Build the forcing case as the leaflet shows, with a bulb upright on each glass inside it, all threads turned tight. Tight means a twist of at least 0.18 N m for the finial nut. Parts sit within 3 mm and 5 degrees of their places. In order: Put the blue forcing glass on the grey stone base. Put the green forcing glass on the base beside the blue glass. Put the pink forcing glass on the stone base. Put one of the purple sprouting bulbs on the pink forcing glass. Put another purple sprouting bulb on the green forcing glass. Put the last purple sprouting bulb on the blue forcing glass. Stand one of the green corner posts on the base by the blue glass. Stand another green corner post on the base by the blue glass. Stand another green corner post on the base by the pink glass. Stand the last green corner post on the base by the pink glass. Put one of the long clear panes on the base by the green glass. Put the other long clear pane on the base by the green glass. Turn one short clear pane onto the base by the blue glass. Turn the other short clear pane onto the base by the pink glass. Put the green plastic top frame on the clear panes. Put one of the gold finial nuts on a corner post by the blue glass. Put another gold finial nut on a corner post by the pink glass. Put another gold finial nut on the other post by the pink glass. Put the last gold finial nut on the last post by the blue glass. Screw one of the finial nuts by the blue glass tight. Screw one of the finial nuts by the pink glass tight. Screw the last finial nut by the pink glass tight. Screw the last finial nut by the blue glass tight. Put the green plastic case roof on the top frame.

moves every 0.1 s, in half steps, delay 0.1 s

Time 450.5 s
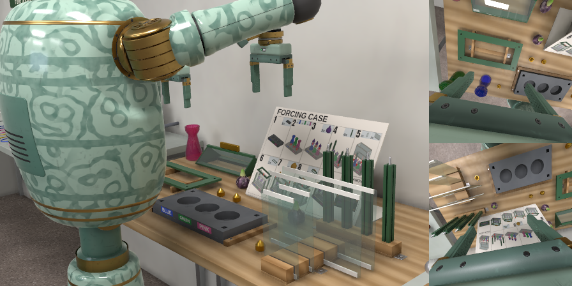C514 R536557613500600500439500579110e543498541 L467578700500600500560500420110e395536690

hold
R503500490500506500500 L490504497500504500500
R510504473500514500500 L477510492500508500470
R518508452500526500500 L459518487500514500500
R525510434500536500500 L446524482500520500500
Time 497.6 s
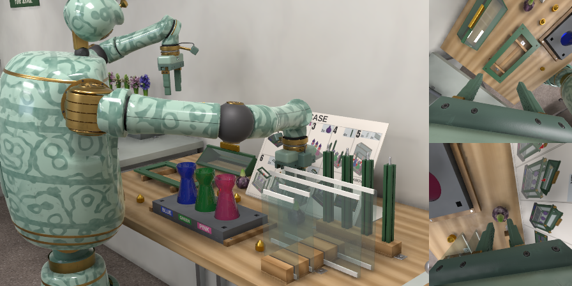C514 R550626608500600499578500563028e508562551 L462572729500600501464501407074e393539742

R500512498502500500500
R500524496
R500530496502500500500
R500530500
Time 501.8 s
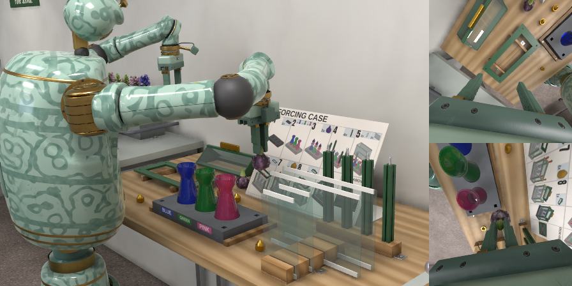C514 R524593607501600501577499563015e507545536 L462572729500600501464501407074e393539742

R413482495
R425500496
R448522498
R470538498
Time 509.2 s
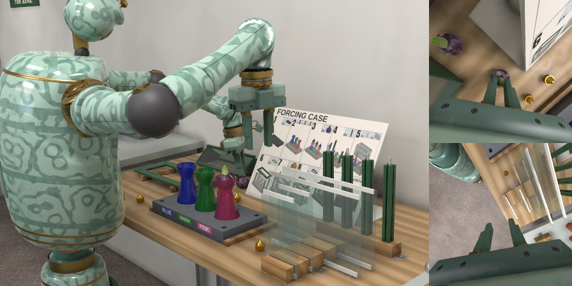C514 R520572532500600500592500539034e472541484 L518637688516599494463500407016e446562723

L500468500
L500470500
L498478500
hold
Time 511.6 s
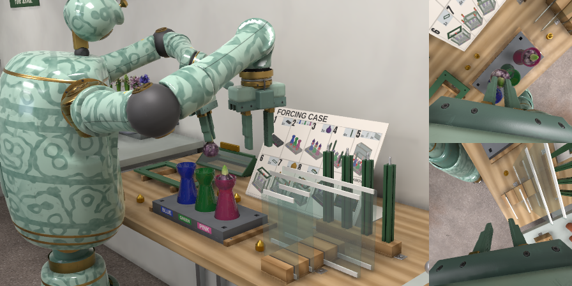C514 R520572532500600500592500539034e472541484 L492592630517598495464501407016e460526701

L488530475
L495526492498500500500
L500516500
hold
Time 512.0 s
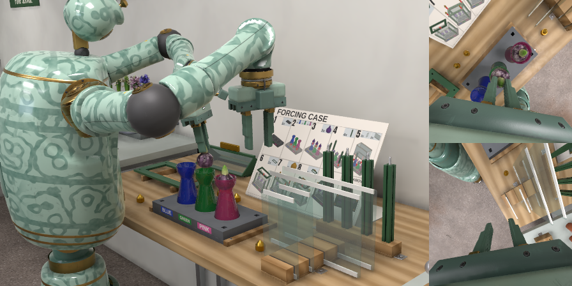C514 R520572532500600500592500539034e472541484 L489598623516598494464501407016e464528695

hold
hold
L498512500
L498528500
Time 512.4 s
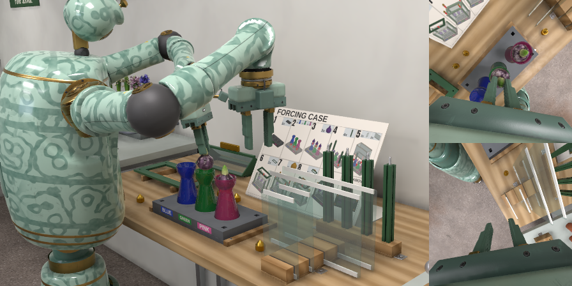C514 R520571532500600500592500539034e472541484 L489599623516598494464500407016e464528696

L498536498
L498538500
L498530500
L498520500
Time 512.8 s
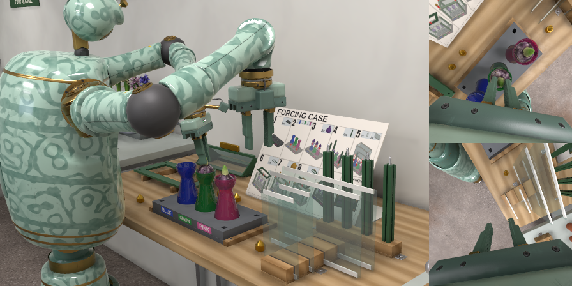C514 R520572532500600500592500538034e472541484 L489607623516598494463500407016e466533695

hold
hold
hold
L500500500
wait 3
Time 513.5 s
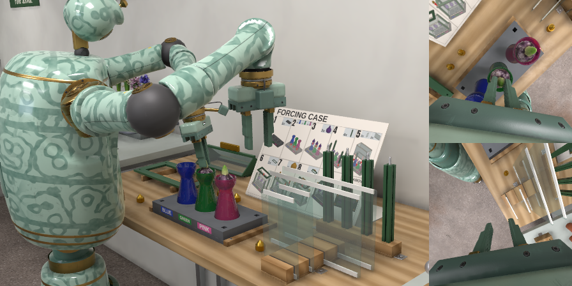C514 R520571532500600500592500539034e472541484 L489608622516598494463500407016e466534695

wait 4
L500498500500500500518
hold
hold
L498500500
hold
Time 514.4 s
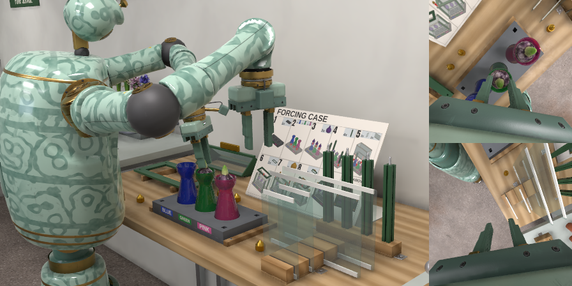C514 R520572532500600500592500539034e472541484 L489608622516598494463500407034e466534695

L498486500
L500462500
L500432500
L500408500
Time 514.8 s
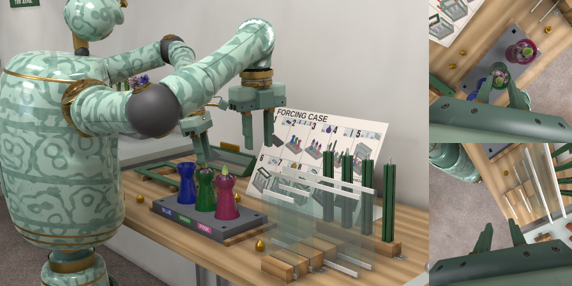C514 R520572532500600500592500539034e472541484 L489603623516598494463500407034e465532695

L500398500
L500396500
L498414500
L498438500
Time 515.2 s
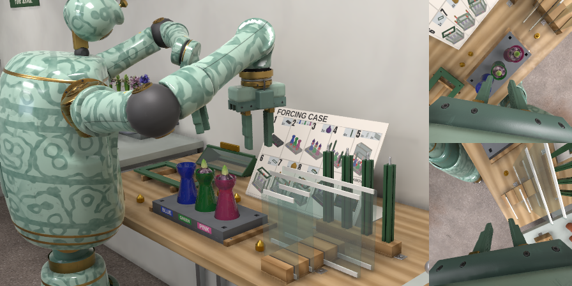C514 R520571532500600500592500538034e472541484 L489581623517598494463500407034e460518695

L500464500
L500484500
hold
hold
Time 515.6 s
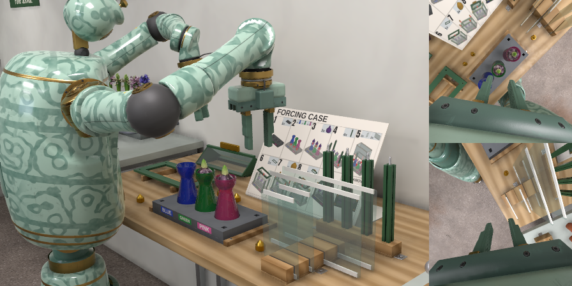C514 R520572532500600500592500539034e472541484 L489575623516598494464500407034e457513695

hold
B499501495
B497503483
B495506466
B493509451
B491511440
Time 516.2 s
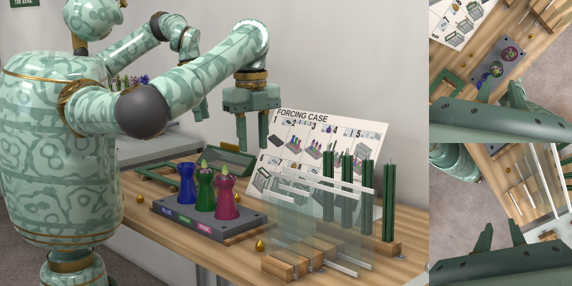C514 R515572527500600500594500534034e465541481 L489575619516598493459500409034e461513693

B491511434
B490512431
B491512434
B492511441
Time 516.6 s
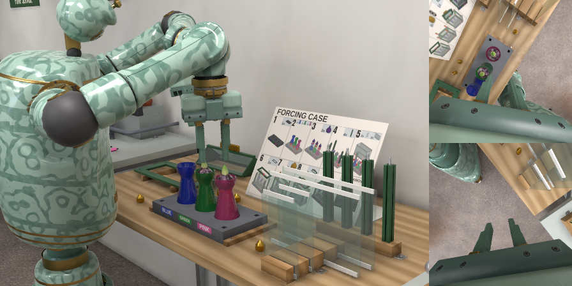C514 R494572509500600500599500515034e435541473 L485575604514598490442500418034e472513682

B493508453
B495505468
B498502485
hold
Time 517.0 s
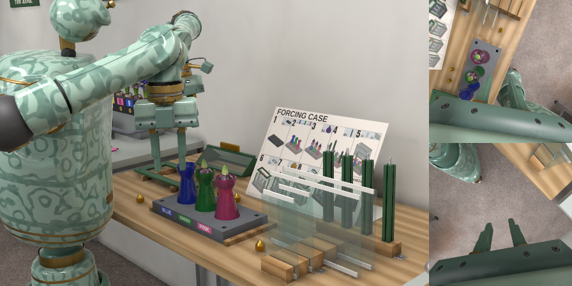C514 R475571498500600500600500501034e413541471 L481575594513598488431500427034e479513673

hold
hold
hold
L510500523500498500497
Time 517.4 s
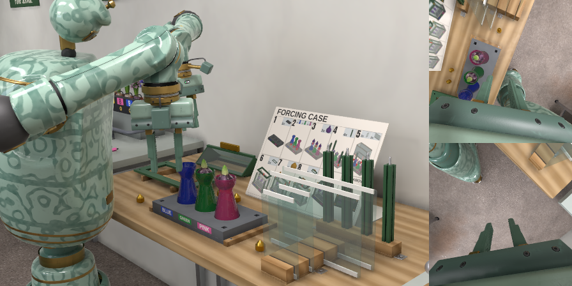C514 R475572498500600500600500500034e412541471 L481575593513598488431500428034e479513672

L524504548500496502500
L536506573502494504497
L541506589502492504500
L546504597502490504500
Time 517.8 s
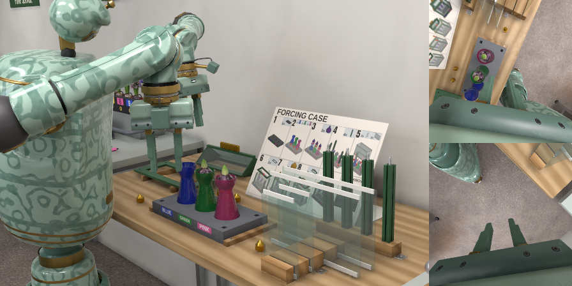C514 R475572498500600500600500500034e412541471 L485576602512599489433500426028e479515681

L548506599502490504500
L550506600502490504500
L548506601504490504500
L548506599504490504500
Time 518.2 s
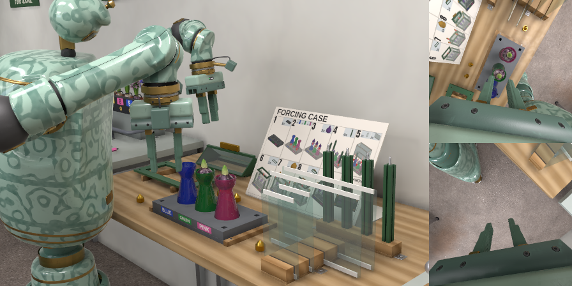C514 R475571498500600500600500500034e412541471 L496577623510599491438499422028e475521700

L550506600502492504500
L550508600502492504500
L550508600504490504500
L548506599504490504500
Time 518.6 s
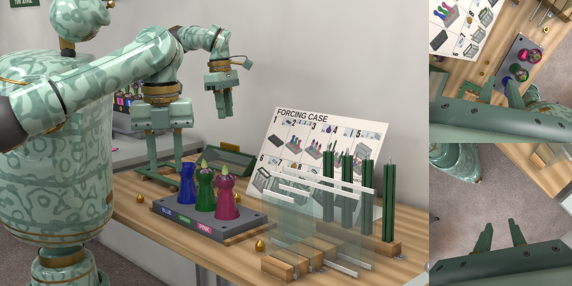C514 R475571498500600500600500500034e412541471 L507579645507599493443498418028e469526714

L548506599504490502500
L550506600504490502500
L550506602504490502500
L550506600504490502500
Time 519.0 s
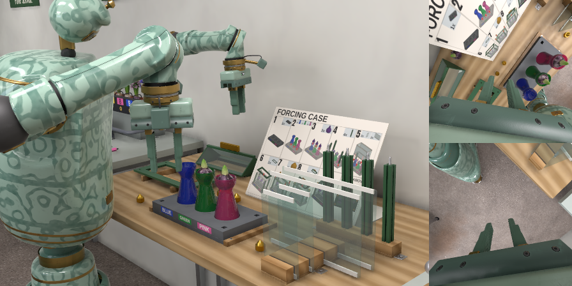C514 R475571498500600500600500500034e412541471 L517580666505600495449498414028e464531721

L550508598504490504500
L550516596504492504500
L548526595504492502500
L545542589504492500500
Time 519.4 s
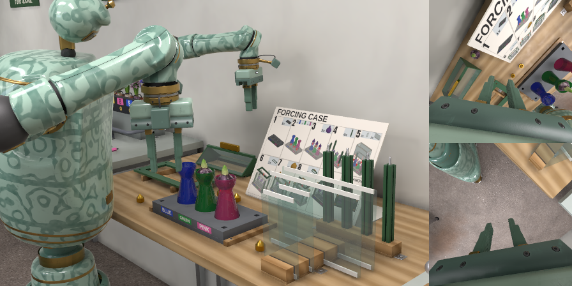C514 R475571498500600500600500500034e412541471 L528583687502600498455499411028e463535724

L540556581504492500500
L536572569502492502500
L531586558502494502500
L526596544504496500500
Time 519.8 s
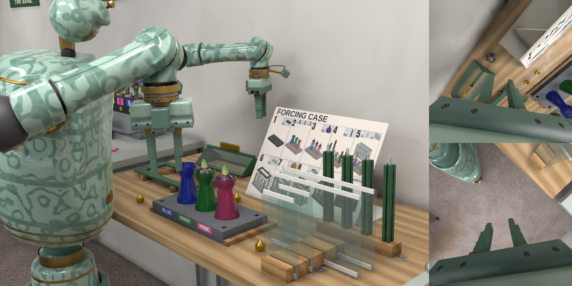C514 R475571498500600500600500500034e412541471 L536594705500600499461499408028e465541723

L519600533
L514602519502498498500
L509596509
L504578504e507530489
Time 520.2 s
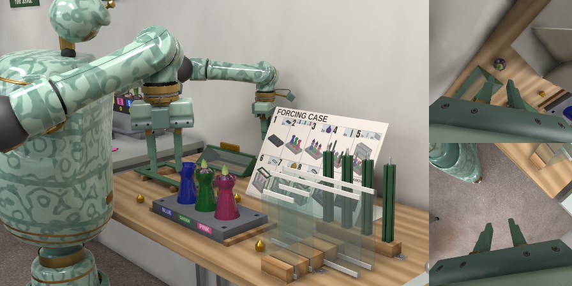C514 R475571498500600500600500500034e412541471 L540616713499600501463500407028e469551720

L502554500
L502526498
hold
hold
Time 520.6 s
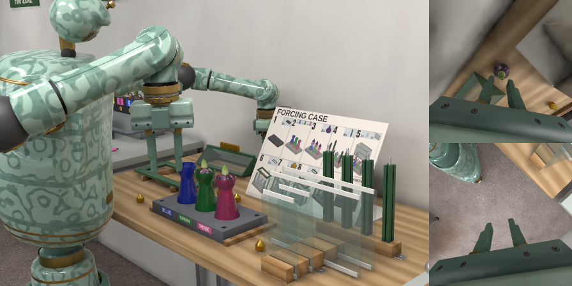C514 R475571498500600500600500500034e412541471 L541628714499600501463500407028e470556718

hold
hold
L500510498
L500522498500498500500
L498530498
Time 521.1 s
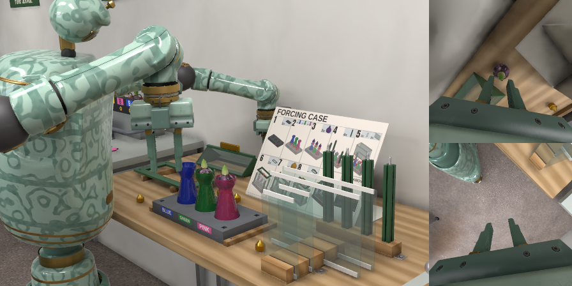C514 R475571498500600500600500500034e412541471 L541629713500600501463501407028e470557718

L498532498
L500526500
L500518500
L498510500
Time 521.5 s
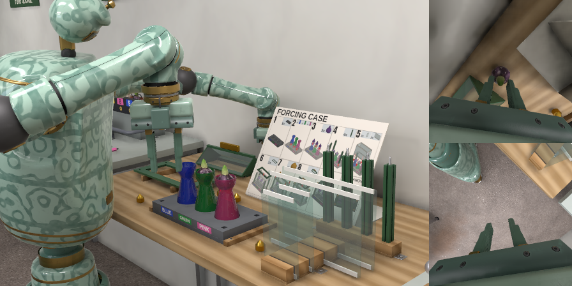C514 R475571498500600500600500500034e412541471 L541636713499600501464500407028e471560716

hold
hold
L500498500500500500497
hold
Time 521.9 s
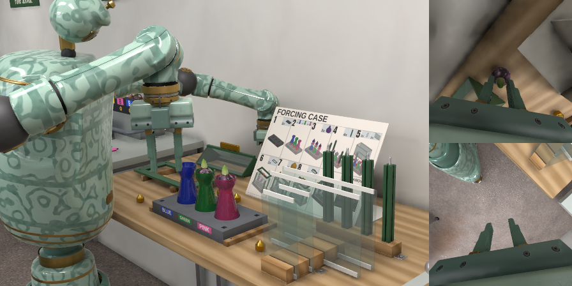C514 R475571498500600500600500500034e412541471 L541637713500600501464501407028e471561716

L500498500500500500497
hold
L498500500500500500497
hold
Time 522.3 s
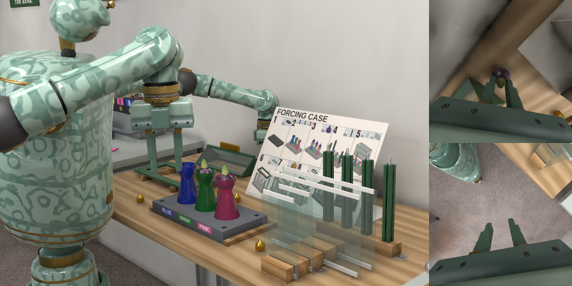C514 R475571498500600500600500500034e412541471 L541637713499600501464501407022e471561716

L500500500500500500497
L500498500
L500496500
L498484500
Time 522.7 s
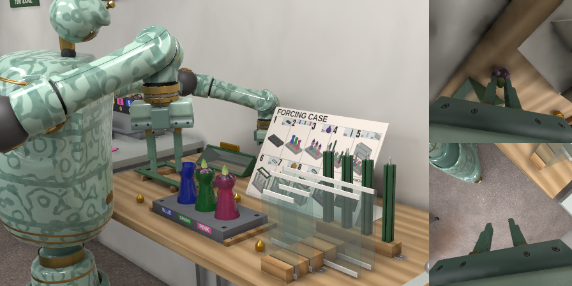C514 R475571498500600500600500500034e412541471 L541637713499600501464500407017e471561716

L498472500
L498468500
L500474500
L500484500
